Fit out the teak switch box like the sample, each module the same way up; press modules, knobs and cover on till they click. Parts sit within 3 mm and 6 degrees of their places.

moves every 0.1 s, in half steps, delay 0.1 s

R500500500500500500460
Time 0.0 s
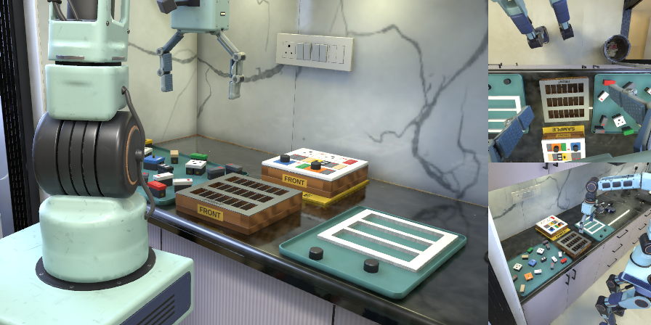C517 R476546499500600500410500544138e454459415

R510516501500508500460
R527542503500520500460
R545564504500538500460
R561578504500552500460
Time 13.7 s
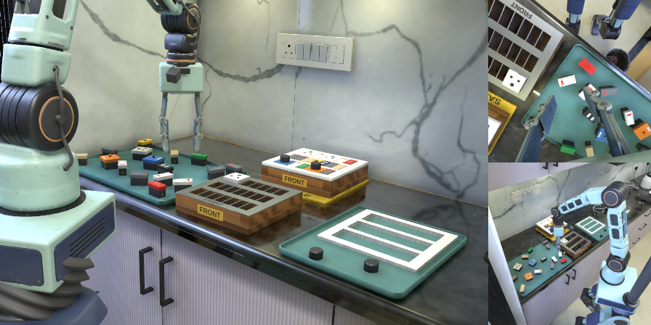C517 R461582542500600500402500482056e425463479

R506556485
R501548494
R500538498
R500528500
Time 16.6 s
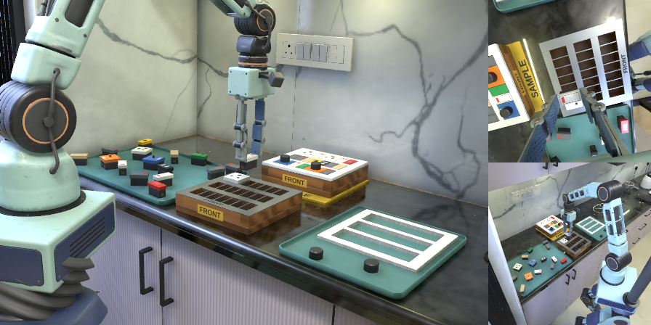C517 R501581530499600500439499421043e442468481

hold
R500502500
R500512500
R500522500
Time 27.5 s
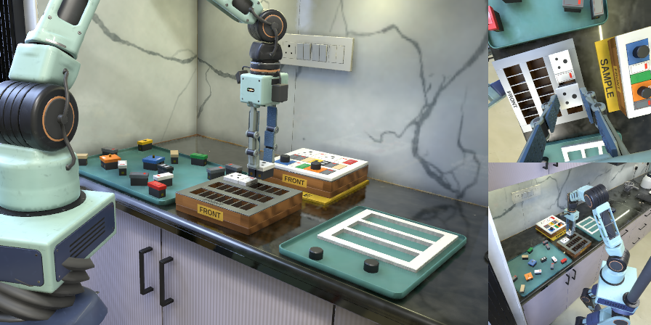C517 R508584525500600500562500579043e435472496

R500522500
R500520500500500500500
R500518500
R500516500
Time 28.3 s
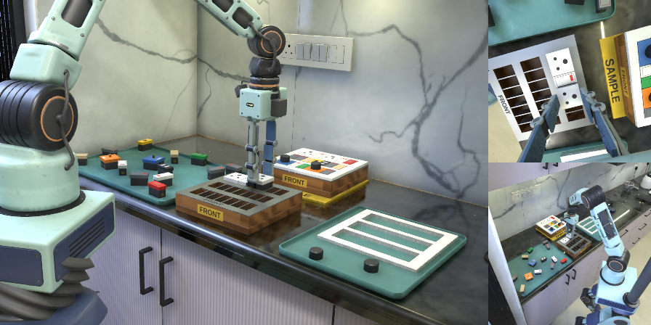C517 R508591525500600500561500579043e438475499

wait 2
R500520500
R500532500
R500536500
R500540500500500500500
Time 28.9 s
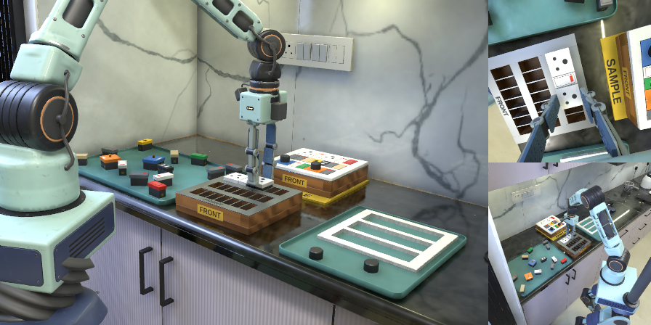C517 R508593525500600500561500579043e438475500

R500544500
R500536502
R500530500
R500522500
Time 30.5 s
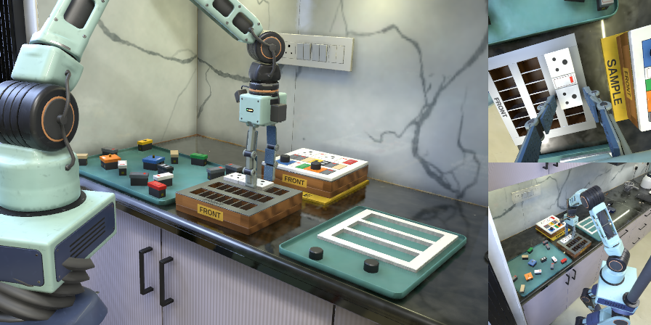C517 R508592525500600499561500579056e438475500

R438442522500506500500
R410458534500510502500
R392478540500512502500
R387492543500512500500
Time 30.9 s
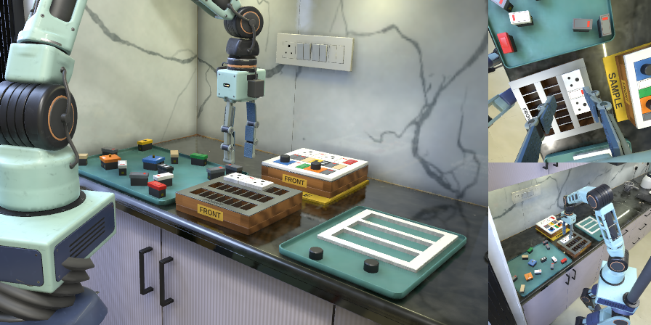C517 R493581531500600500566500575056e428469493

R383498546500514500500
R391500543500512502500
R398502538500510502500
R410502534500510502500
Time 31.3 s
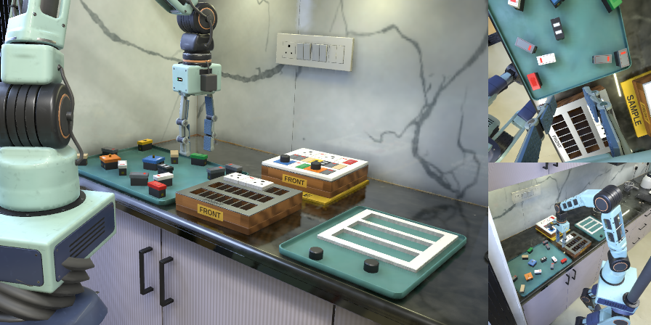C517 R468581540501600500572499569056e417464487

R423500528
R448500521500504502500
R477500509
hold
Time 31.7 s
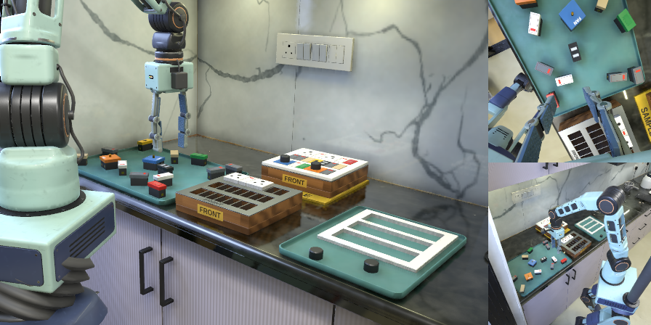C517 R454581546501600500576499566056e412463484

hold
hold
hold
R487524508
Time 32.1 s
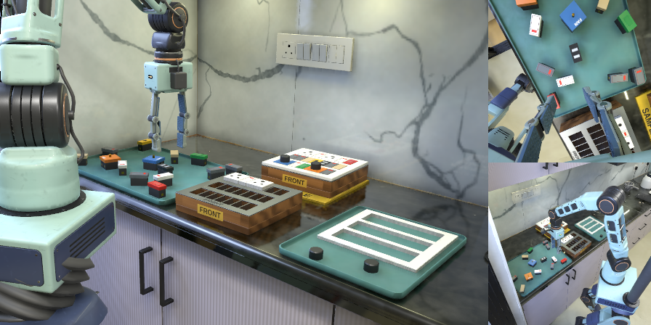C517 R454581546500600500576500565056e412463484

R476548515
R478558515
R487554508
R494546503500500500500
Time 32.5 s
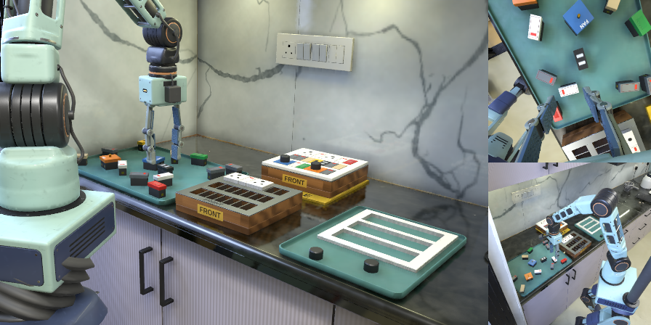C517 R450590548500600500575500566056e411466490

R498538500
R500530500
R500520500
R500510500
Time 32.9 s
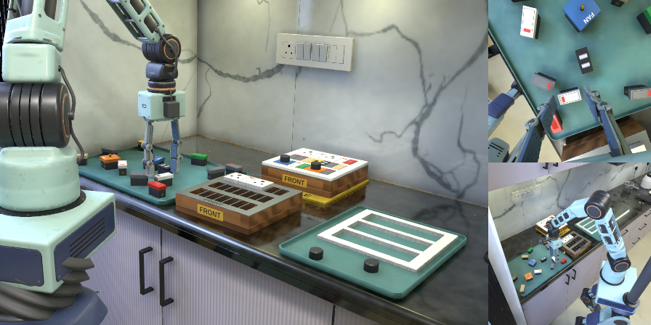C517 R450598548500600500576500566056e410469496

R500502500
hold
hold
R500500500500500500480
hold
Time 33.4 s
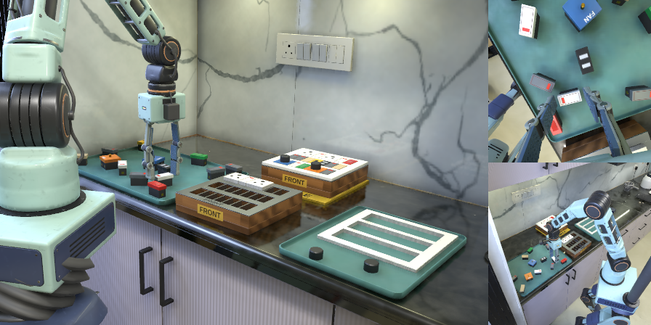C517 R450599548500600500576500566056e411469497

hold
hold
hold
hold
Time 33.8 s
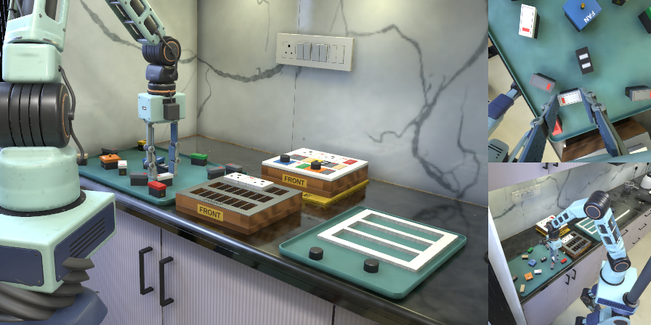C517 R450599548500600500576500566043e411469497

hold
R500500500500500500490
R500482500
R500452500500498500500
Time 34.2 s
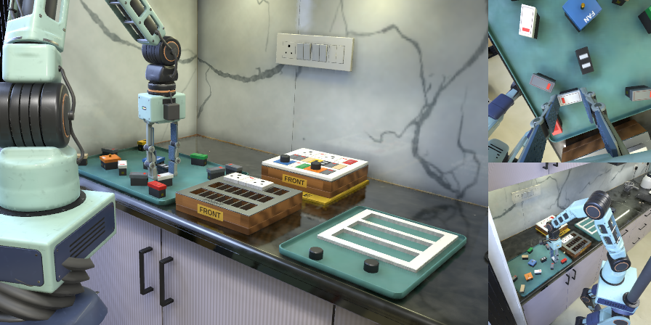C517 R450599548500600500576500566043e411469497

R511430494500478500500
R532428486500442500500
R551442477500418500500
R561466474500412500500
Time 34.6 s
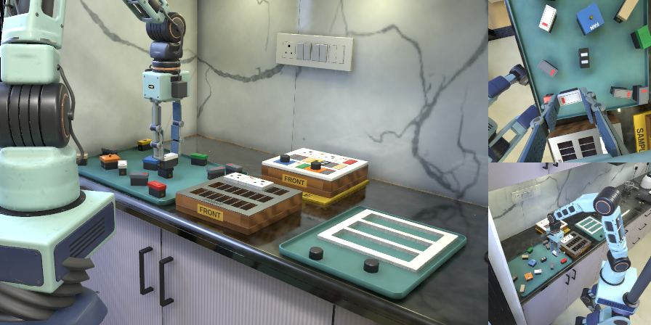C517 R454584546500600501554499584043e412465487

R565482473498410498500
R563492474498410498500
R561496474500408500500
R557500474500408500500
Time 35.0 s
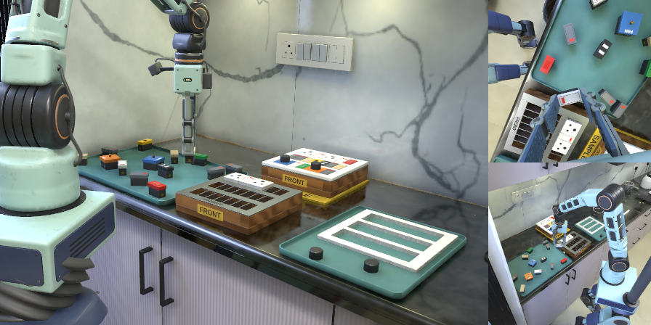C517 R468581540500600500489500599043e419463484

R555500477500410498500
R555500477500410498500
R555500477500408498500
R555500475500408500500
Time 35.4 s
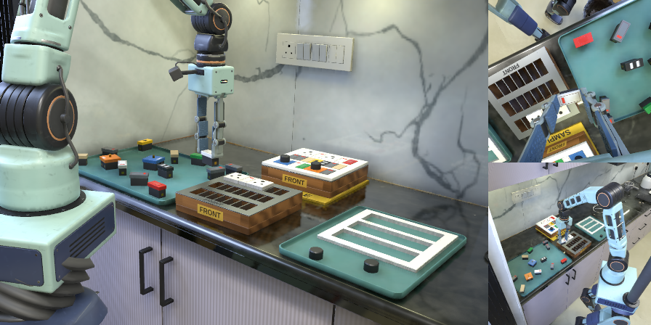C517 R480581535500600500429500570043e425464484

R555500477500410500500
R555500477500410498500
R557500474500408498500
R559500472500408498500
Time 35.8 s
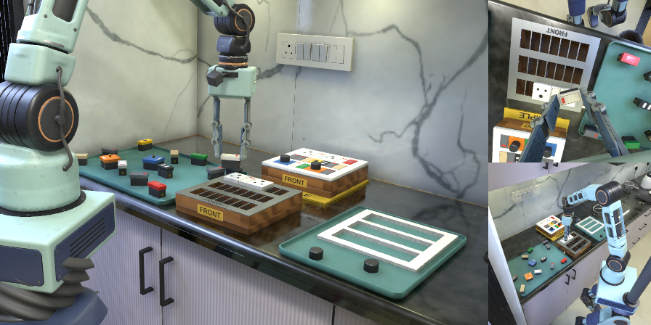C517 R492581530500600500400500509043e431465484

R563500472500410500500
R569500469500408500500
R569500471500414498500e539514503
R567500469500424498500
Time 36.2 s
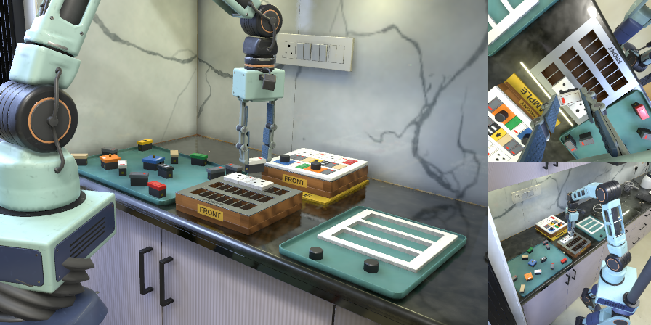C517 R506581523500600500417500445043e440467483

R549500477500446498500
R525500489500476500500
hold
hold
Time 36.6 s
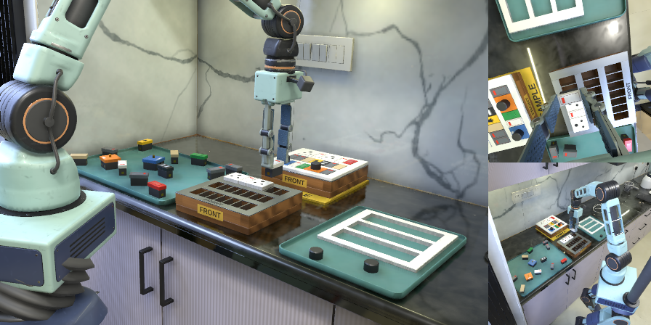C517 R515581519500600500438500421043e446470483

hold
R498512502
R498524502500498500500
R498530502
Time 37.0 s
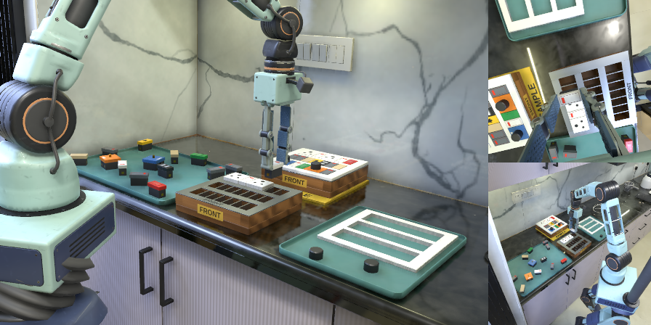C517 R515582519500600500438500421043e446470483

R500526500
R500522500
R500520500
R500518500
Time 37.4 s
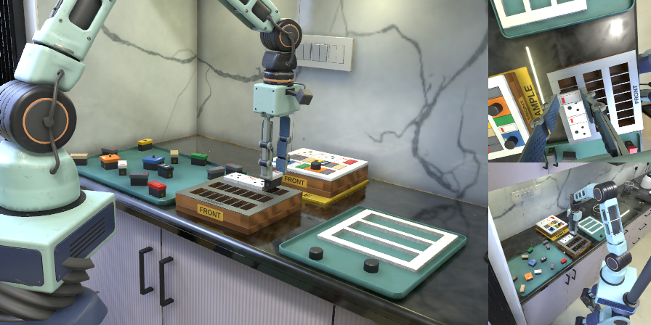C517 R515588520500600500439500421043e448471485

R500516502
R500516500
R500518500
R500520500
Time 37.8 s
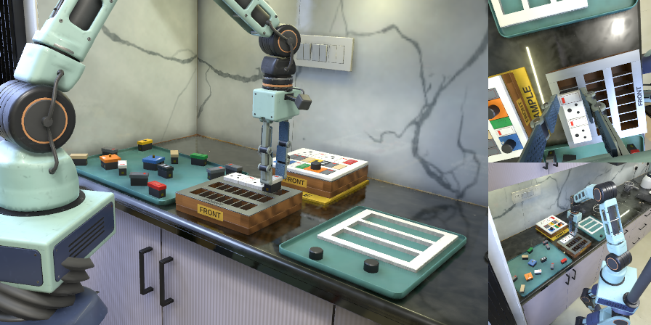C517 R514590519501600500439501421043e449472486

hold
hold
hold
R500512500
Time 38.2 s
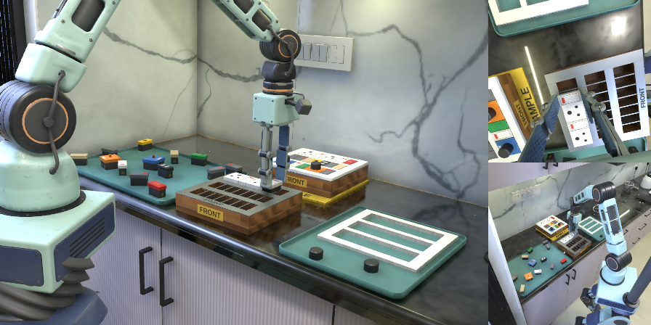C517 R515592520500600500439500421043e450473486

R500522500
R500530500
R500538500498500500500
R500534502
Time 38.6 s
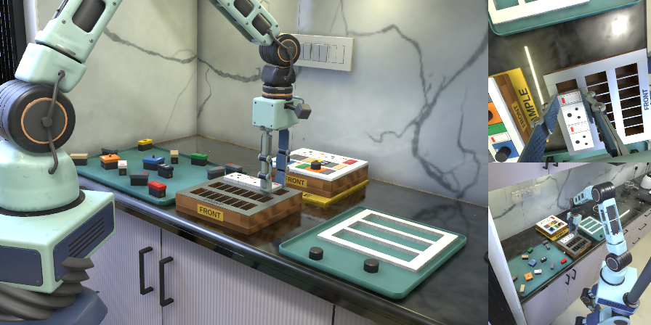C517 R515595520500600500439500421043e451474487

R500536502
R500530500
R500522500
R500514500
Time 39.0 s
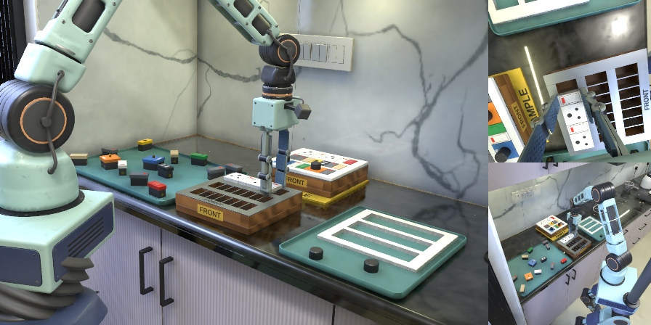C517 R515595520500600500439500421043e451474487

R500506500
R500504500
hold
hold
R500504500498500500513
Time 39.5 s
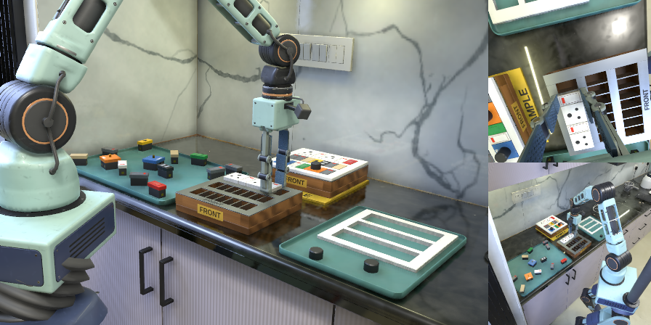C517 R515595520500600500439500421043e451474487

hold
hold
hold
R498484502500504500500
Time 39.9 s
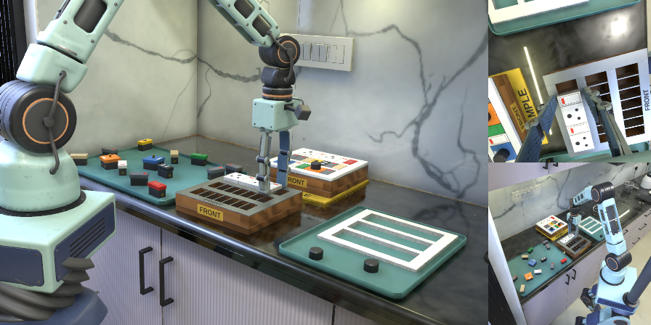C517 R515595520500600499439500421056e451474487

R496456503500510500500
R474438505500526500500
R441440514500548500500
R412456522500566500500
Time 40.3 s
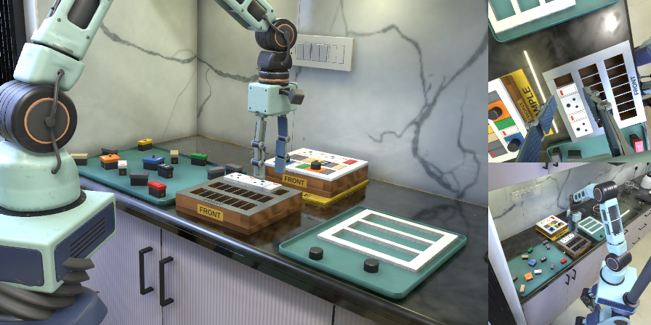C517 R511586521500600499428500431056e446471485

R398476525500578502500
R392490526500586502500
R396498526500586502500
R394500526500588502500
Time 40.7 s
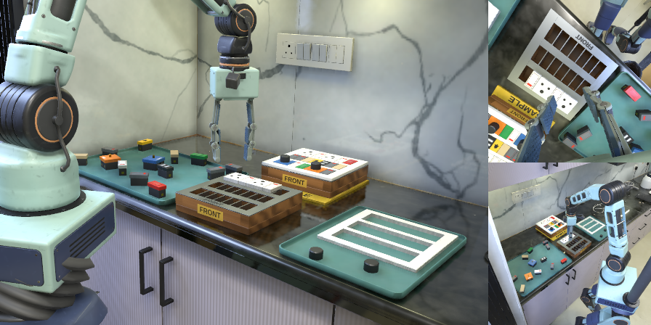C517 R489581526500600500401500483056e432464480

R396500526500588502500
R397500528500584502500
R402500525500574502500
R412502522500560502500
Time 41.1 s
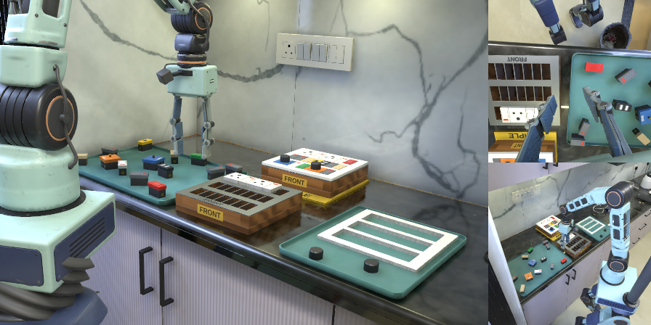C517 R466581532501600500410500544056e422461475

R422500520500548502500
R447500513500530502500
R478500505500512502500
hold
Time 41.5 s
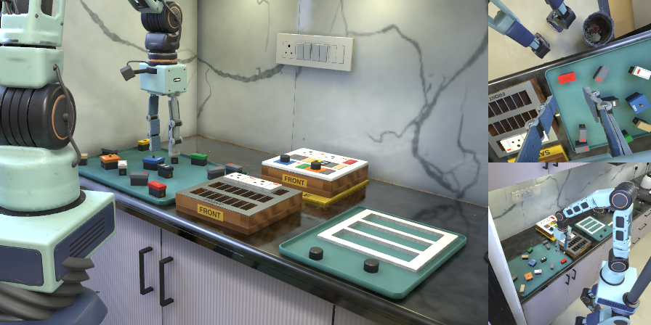C517 R452581535501600500427500568056e418460472

hold
hold
R500500500
R495512495
R488536483
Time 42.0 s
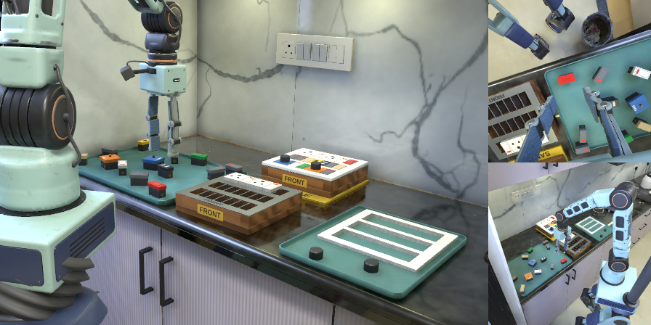C517 R452581535500600500427500569056e418460472

R485552478
R488554483
R493550491
R497544496
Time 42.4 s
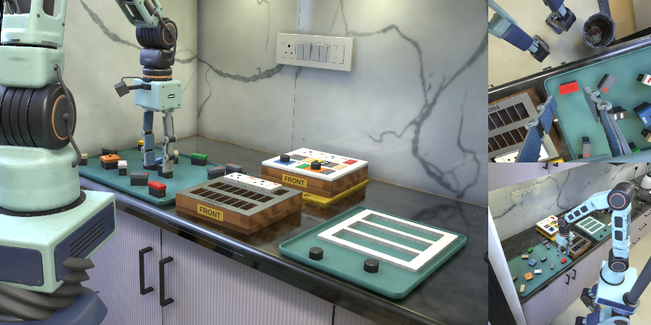C517 R449590532500600500427500569056e418461475

R500534500
R500524500
R500514500
R500506500
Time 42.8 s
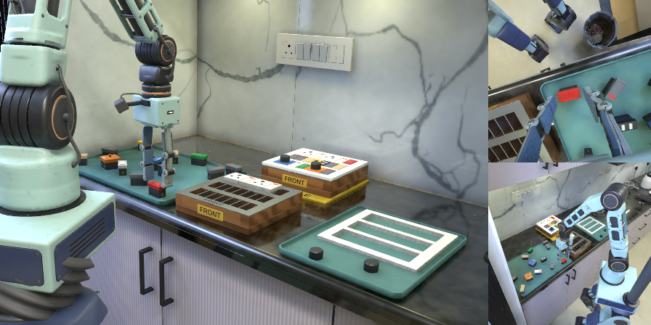C517 R449598531500600500427500569056e419462480

R500502500
hold
hold
R500500500498500500480
hold
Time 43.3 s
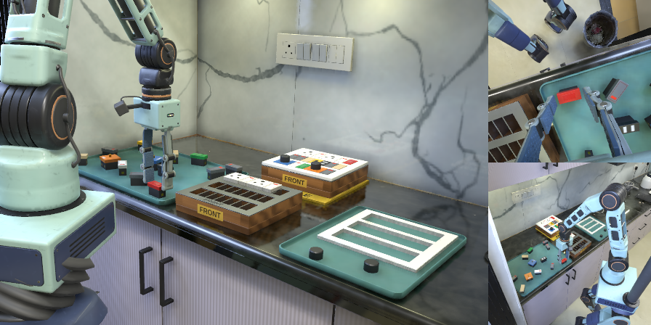C517 R449599531500600500427500569056e419463481

hold
hold
hold
hold
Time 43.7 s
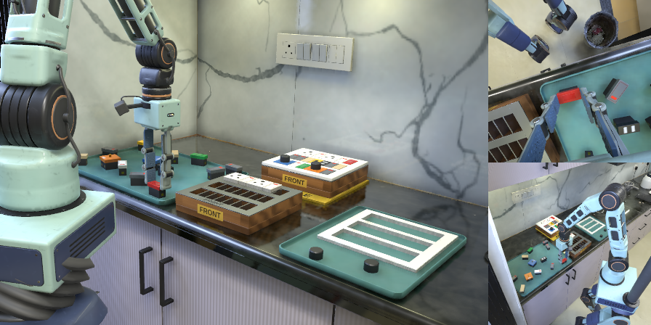C517 R449599531500600499427500569044e419463482

hold
R500500500500500500490
R500482500500502500500
R500450500
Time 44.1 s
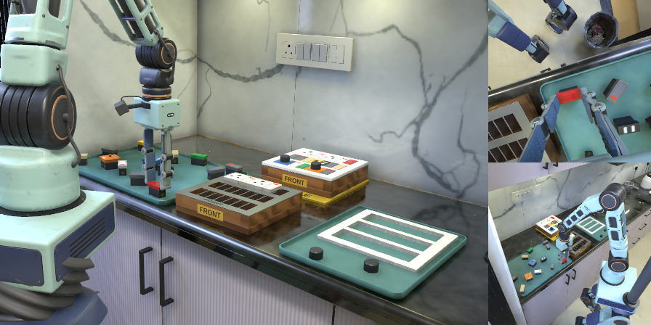C517 R449599531500600499427500569043e419463482

R518426496500514500500
R551424489500534500500
R586440481500554500500
R612464475500568500500
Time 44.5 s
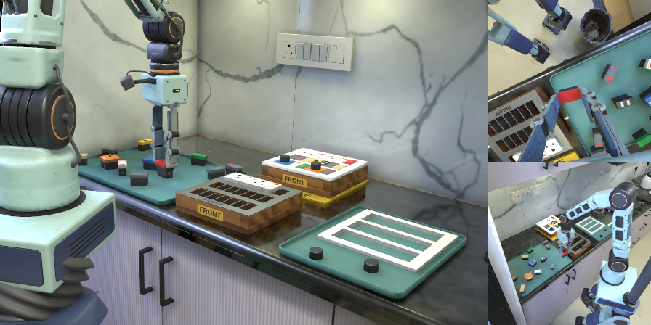C517 R457584530500600500441500581043e418460472

R624488474500576500500
R630498473498584498500
R626500474498584498500e534522560
R628500473500584498500
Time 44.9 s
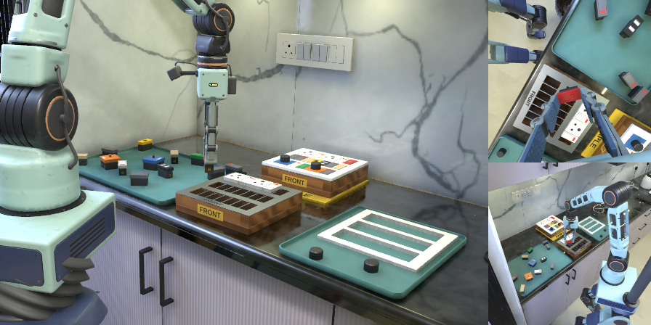C517 R483581524499600500496500600043e424462477

R622500476502574498500
R616500475500566498500
R600500479500552498500
R584500483500540498500
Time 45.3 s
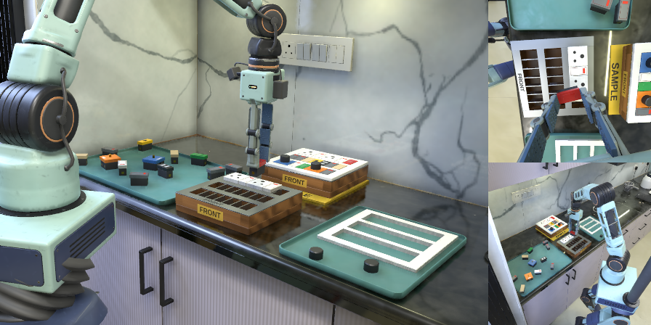C517 R509581518499600500548501588043e435469490

R557500487500524498500
R527502492500510498500
R504500499
hold
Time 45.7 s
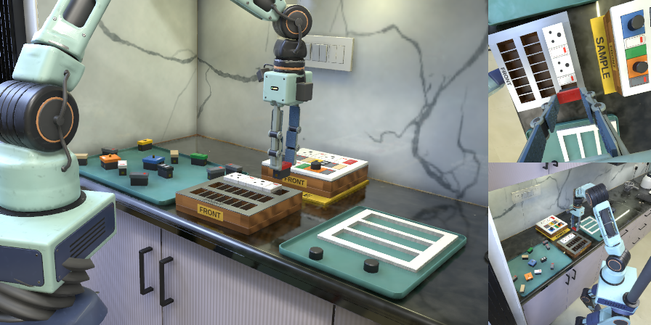C517 R519581516499600500561500579043e442474495

hold
R502512500
R502524500
R500530500
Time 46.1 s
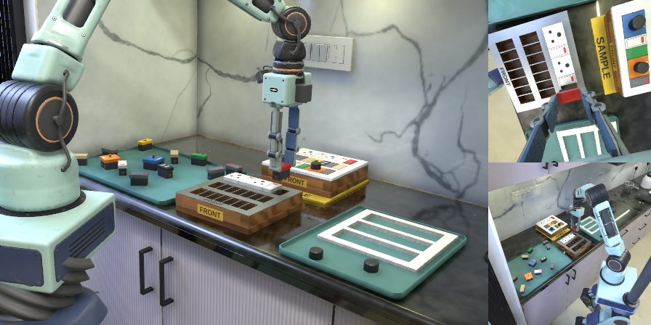C517 R519582516500600500561500579043e442474495

R500526500
R500522500
R500520500
R498518500
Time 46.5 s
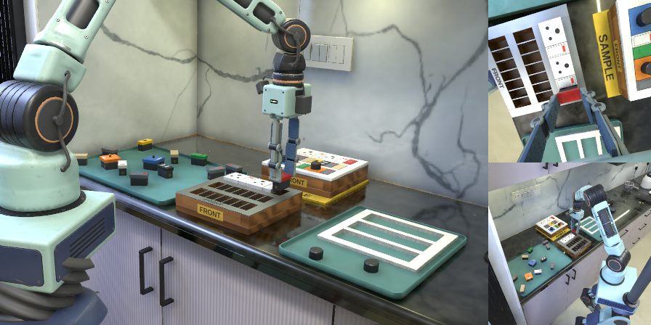C517 R519588516500600500561500579043e444476497

R500516500
R500516500
R500516500
hold
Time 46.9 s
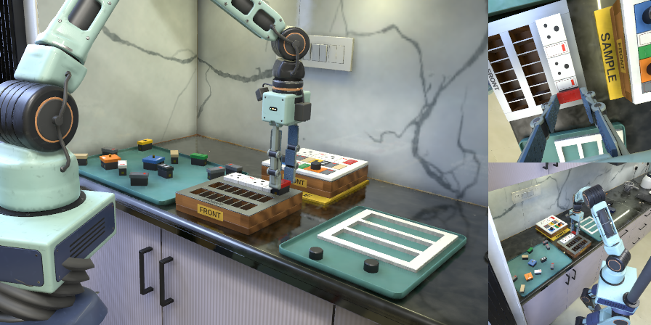C517 R519591516500600500561500579043e445477498

hold
R500520500
R500530500
R500536500
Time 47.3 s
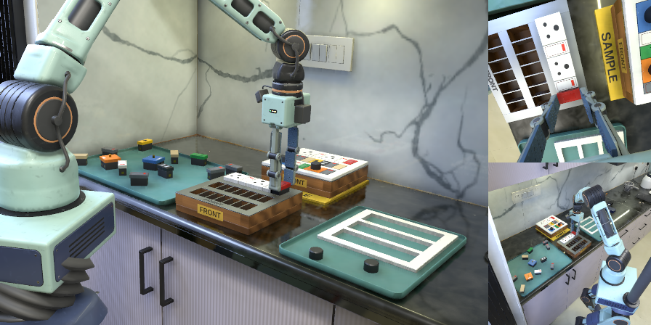C517 R519593516500600500561500579043e446477498

R498538500
R498542500
R498536502
R498530502
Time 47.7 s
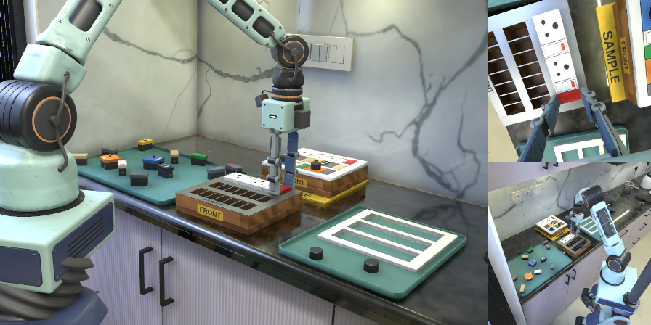C517 R519595516500600501561500579043e447478499

R498520502
R498512500
R500506500
R500504500
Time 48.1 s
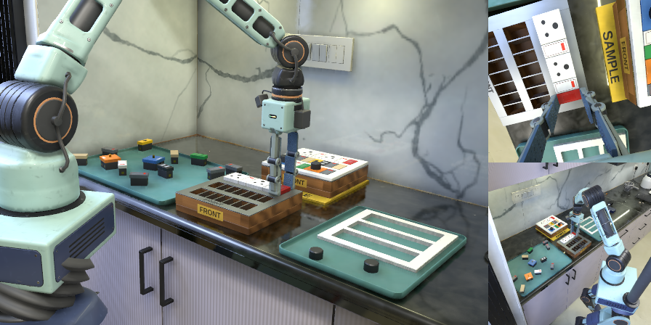C517 R519595516500600501561500579043e447478499

hold
hold
R498504502498500500513
hold
R500502500
